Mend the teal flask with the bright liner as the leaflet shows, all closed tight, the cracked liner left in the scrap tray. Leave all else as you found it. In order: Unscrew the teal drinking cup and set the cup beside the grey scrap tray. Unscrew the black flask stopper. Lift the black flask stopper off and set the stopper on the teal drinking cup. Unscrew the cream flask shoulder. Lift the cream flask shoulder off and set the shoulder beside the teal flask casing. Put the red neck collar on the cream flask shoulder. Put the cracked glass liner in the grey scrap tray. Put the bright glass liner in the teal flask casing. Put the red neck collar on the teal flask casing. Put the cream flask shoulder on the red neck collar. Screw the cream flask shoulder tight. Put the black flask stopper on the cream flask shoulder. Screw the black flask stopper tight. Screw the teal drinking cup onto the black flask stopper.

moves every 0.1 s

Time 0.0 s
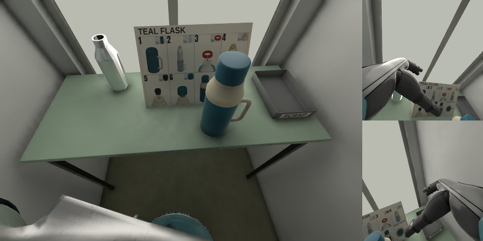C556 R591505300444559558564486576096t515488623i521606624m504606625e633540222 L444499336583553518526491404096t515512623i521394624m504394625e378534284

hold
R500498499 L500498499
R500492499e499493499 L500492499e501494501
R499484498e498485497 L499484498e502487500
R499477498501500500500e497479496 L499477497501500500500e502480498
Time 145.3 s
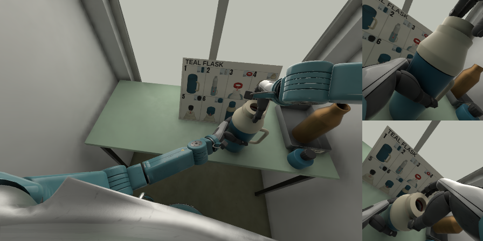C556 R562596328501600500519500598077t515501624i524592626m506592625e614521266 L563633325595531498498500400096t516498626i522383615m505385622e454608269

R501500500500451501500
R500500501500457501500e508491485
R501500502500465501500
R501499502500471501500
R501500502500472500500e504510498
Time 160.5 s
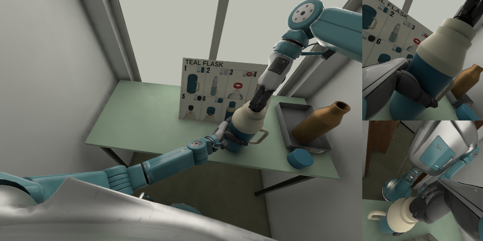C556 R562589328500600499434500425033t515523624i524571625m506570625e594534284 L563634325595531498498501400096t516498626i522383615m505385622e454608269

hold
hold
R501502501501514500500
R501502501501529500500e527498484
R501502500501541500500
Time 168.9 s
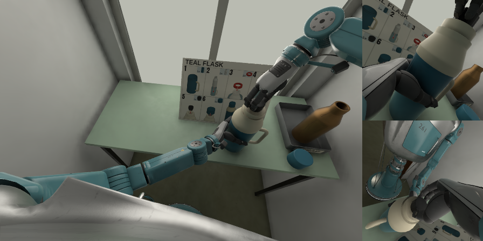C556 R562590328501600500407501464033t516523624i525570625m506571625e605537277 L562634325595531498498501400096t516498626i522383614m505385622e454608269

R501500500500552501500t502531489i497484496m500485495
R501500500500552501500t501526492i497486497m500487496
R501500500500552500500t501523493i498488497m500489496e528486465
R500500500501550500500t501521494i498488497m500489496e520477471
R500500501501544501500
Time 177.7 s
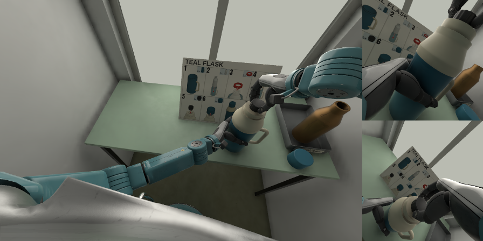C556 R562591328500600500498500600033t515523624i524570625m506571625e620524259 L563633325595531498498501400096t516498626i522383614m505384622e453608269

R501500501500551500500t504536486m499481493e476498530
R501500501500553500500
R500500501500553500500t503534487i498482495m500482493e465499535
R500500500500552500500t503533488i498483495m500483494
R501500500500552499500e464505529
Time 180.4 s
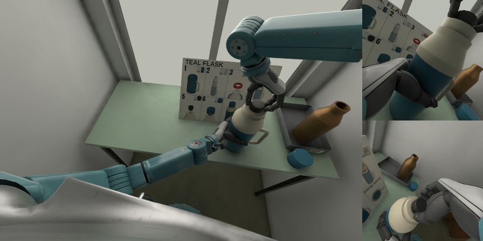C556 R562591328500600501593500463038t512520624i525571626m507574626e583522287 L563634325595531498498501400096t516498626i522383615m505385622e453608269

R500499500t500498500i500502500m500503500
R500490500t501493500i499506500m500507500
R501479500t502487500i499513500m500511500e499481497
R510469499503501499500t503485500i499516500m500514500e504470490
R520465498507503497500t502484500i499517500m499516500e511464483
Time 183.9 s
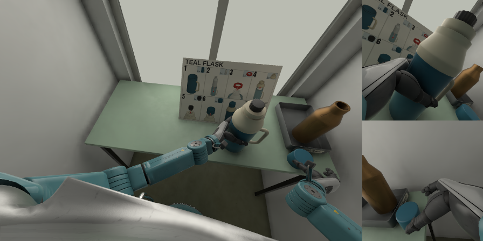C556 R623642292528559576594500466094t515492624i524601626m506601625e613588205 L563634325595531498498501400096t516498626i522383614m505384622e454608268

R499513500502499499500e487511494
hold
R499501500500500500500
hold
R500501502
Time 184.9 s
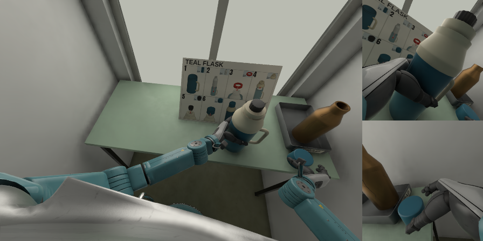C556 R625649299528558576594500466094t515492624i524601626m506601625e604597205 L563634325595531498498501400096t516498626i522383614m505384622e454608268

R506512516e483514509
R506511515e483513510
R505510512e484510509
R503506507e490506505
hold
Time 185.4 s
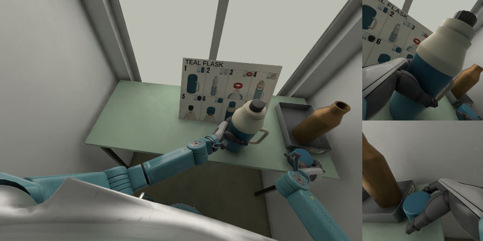C556 R628653305528558576594500466094t515492624i524601626m506601625e596602210 L563634325595531498498501400096t516498626i522383614m505384622e454608268

R500500501
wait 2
Rt500505500i500496500m500494500
Rt500510500i500490500m500489500
Rt500511499i500490499m500488500
Rt500510499i500491499m500488500 Lt498454495
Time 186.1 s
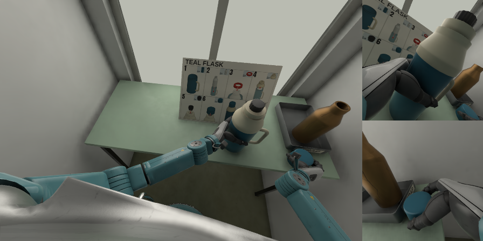C556 R628653305528558576594500466075t515502625i523591626m506592625e596603210 L563633325595531498498501400096t516498626i522383614m505384622e454608268

Rt500511500i500490500m500488500
Ri500497501m500496500
Rt501530498i499489500m500489498
Rt503549491i499480499m500481496
R500494500t504552487i498475497m499476494e498500496
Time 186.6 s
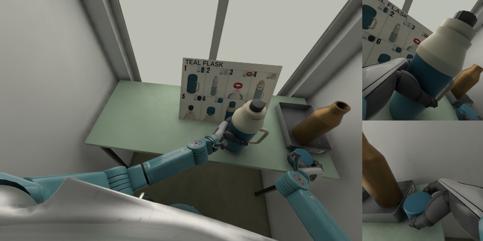C556 R628653305528558576594500466068t515506624i524588626m506589625e596603210 L563633325595531498498501400096t516498626i522383614m505384622e454608268

R500482500500498501500t504551486i498474497m499474494e495501490
R500467500500496501500i498473496m499473494e496500484
R501454499500494500500
R502446500500493499500
R502443500500492500500
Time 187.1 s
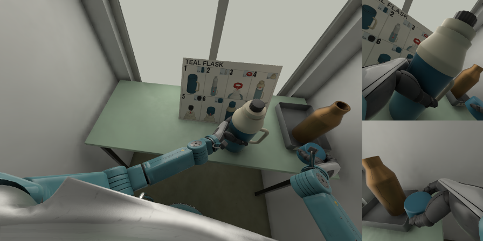C556 R628634305521559578596500474065t515508625i523587625m506588625e598600203 L563633325595531498498501400096t516498626i522383614m505384622e454608268

R501442500500492500500e528478490
R501442500500492500500e529475493
R500443501500492500500e528475496
R499443502500492500500e526475499
R493444504500492500500e524476504
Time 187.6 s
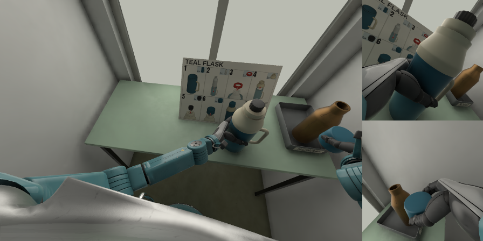C556 R627604305510559580599500488065t515507625i523587625m506588625e612587199 L563633325595531498498501400096t516498626i522383614m505384622e454608268

R486445506500492500500e520480511
R477451509500492500500e515488520
R467459512500492500500e509497529
R459468515500492500500e502505538
R453478518500492500500e494512544
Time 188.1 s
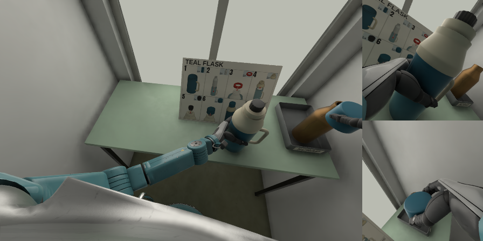C556 R613580310498559581600500502065t515507625i523587625m506588625e619583212 L563633325595531498498501400096t516498626i522383614m505384622e454608268

R449487520500492500500e486516547
R447494520500492500500e481517546
R447498519500491500500
R446500519501491500500
R446500519501492500500e471512539
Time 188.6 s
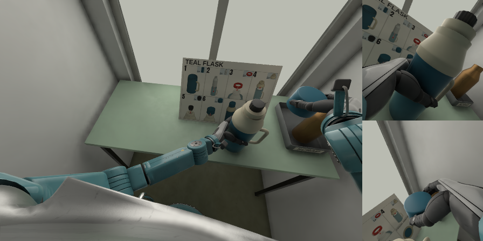C556 R584576319486559580599500517065t515507625i523587625m506588625e608591235 L563633325595531498498501400096t516498626i522383614m505384622e454608268

R446500520500492500500e471508538
R454503517500492500500e474506529
R465510513500494501500e480507514
R479517508500496501500e489507500
R491523503e497507489
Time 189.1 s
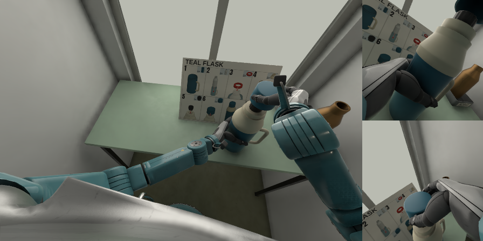C556 R563580327477558578596500528065t515507625i523587625m506588625e596595247 L563633325595531498498501400096t516498626i522383614m505384622e454608268

R498521500e502505487
Re502502492
hold
hold
R501501501
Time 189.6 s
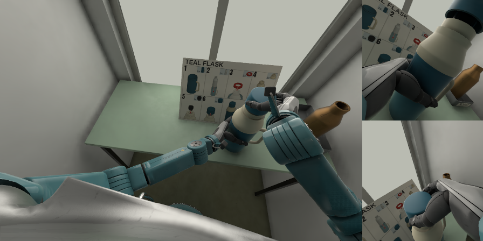C556 R562585327477558578596500528067t515506625i524587625m506588625e596597244 L563634325595531498498501400096t516498626i522383614m505384622e454608268

hold
R500501500
R500504500
R501508501
R501511501
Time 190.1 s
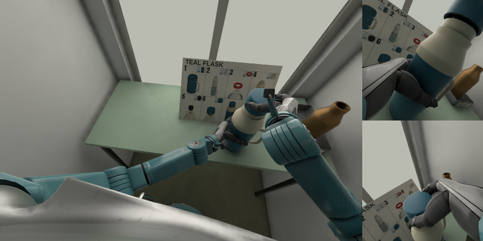C556 R562587327477558578596500528068t515505624i524587625m506588625e596597242 L563634325595531498498501400096t516498626i522383614m505384622e454608268

R500512501
R500512500
R501512500
R500510500
R500509500i498474497m500475494
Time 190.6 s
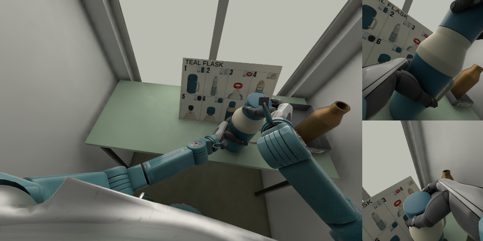C556 R562592327477558578596500528068t516504624i524587625m506588625e596599239 L563634325595531498498501400096t516498626i522383614m505384622e454608268

R500512500
R500515501
R500517501
R499519501e501501497
hold
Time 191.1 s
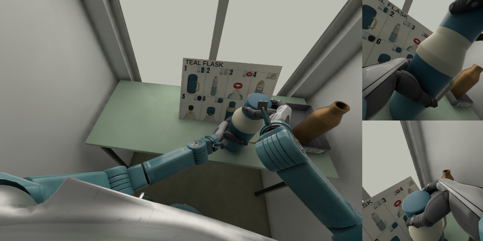C556 R563593327477556580596498529068t520504624i526587625m508588624e597599238 L563634326595531498498501400096t515498626i521382614m504384622e454608269

R500517502
R500512502
R500507502
R499503502
R500499502
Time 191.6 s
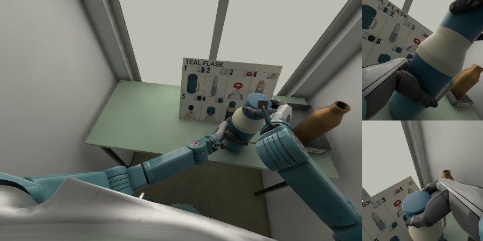C556 R562593327477557579596499529068t519504624i525587625m507587624e597598238 L563633325595531498498501400096t515498626i522383614m504384622e454608269

R500497501
R500496501
R500496501t504553486
hold
hold
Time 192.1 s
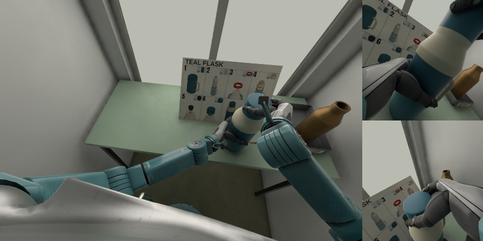C556 R562592327477559578596500528068t516505624i523587625m506588625e596598240 L563633325595531498498501400096t516498626i522383614m504384622e454608268

R500499500t502528497i499487499m500487498 L499503500t499477500i500506502m499517503
R500500500t501500500i501500500m500499500 Lt500501500i500500501m500500501
R500501499t500499500i500501500m500501500 L499502500i500499499m500499499
R500502500t500499500i500502500m500501500 Lt500501501i500498499m500499499
R500501500t501500500i500502500m500502500 L500500500t499500500i500498498m500498498
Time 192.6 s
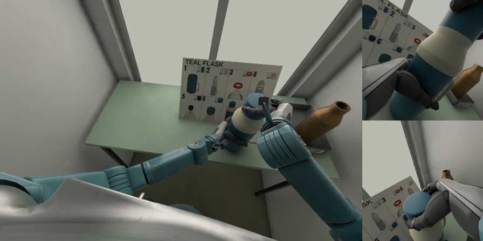C556 R562592327477558578596500528074t515501624i523590625m505590625e596598239 L562634325595531498498500400096t516504625i522380613m505382621e453608268

Rt500499500i500503500m500503500 L500499500t499500500i500497498m500498498
R500500500t500493499i500508500m501509500 Lt499508496i500495496m499495494
R500498500t500490499i500511500m501513500 L500498501t499522490i499493496m499491490
R500490498t500488499i500513499m501513500 L494497502t501533481m499488488
R501483497t500493500e502495509 L488496503t498524484i500496498m500492492
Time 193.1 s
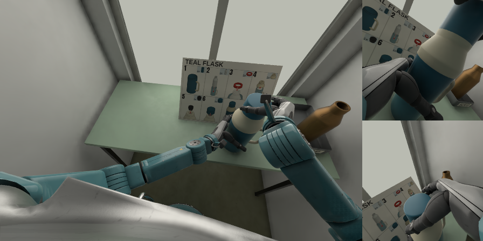C556 R562589327477558578596500528096t515489623i524604625m506605625e596598240 L560633325595531498498500400096t516531613i521372608m504371609e452608269

R501477496e502493513 L482493505t499510491i500498499m500497497
R502472495t500501500i500499500m500500501e500493515 L480489505t499502496
R502467493i500498501m500498501e498492519 L474486504t501501498
R502464492m500498500e498489523 L469484502t501501499
R501467493e495491522 L466483501
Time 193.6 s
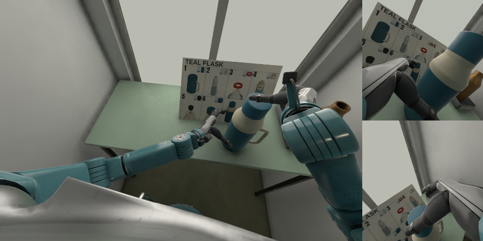C556 R563573323477558578596500528096t515489623i524604625m506604625e596594249 L547626327595531499499500400096t515536606i521371607m504369608e437607275

R501474495e486499516 L466483501
R501486497e486503508 L472486501
Re493503503 L479489501
L489494501
hold
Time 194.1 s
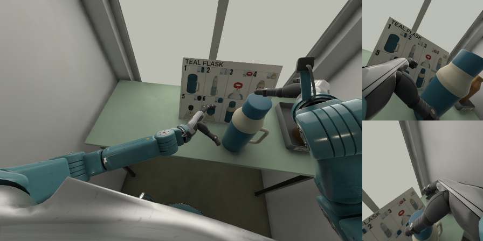C556 R564568322477559578596500528096t515489623i524604625m506604625e592594253 L536620327595531498498500400096t515536607i521371607m504369608e423603277

hold
L500500500
hold
hold
hold
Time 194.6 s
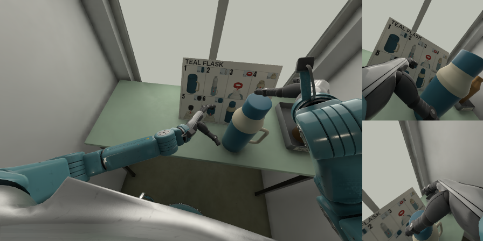C556 R564568322477558578596500528096t515489623i524604625m506604625e592594253 L536620327595531498498500400096t515536607i521371607m504369608e423603277

hold
hold
hold
hold
hold
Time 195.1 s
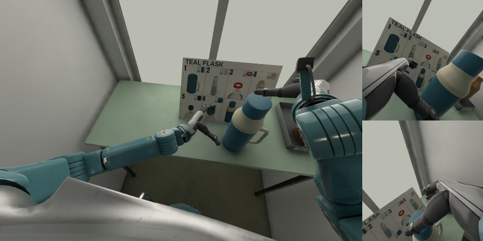C556 R564568322477558578596500528096t515489623i524604625m506604625e592594253 L536620327595531498498500400096t515536607i521371607m504369608e423603277

done
